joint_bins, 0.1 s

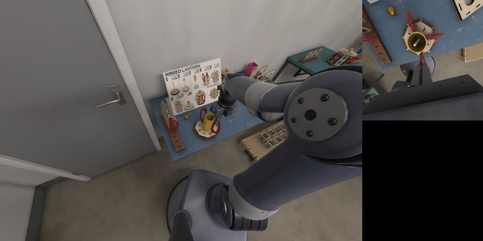R joints -19 19 100 0 62 -26, 407 123 202, -1 0 -100, 71 -70 -1, 4. Torso joints 503. Base. Camera 8 179 716, 52 19 -83, 35 -94 0

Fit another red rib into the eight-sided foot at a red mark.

128 130 129 128 125 128 0 128 128 128 128
